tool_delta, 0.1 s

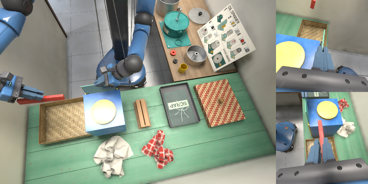R -388 618 215, 66 75 -1, 21 -20 -96, 11. L -165 678 301, -78 61 -14, -18 -1 98, 2. Base. Camera 1805, 4 93 36, 100 -5 0

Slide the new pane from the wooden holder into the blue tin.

R500500500500500500489 L463500528500500500498 B500500500
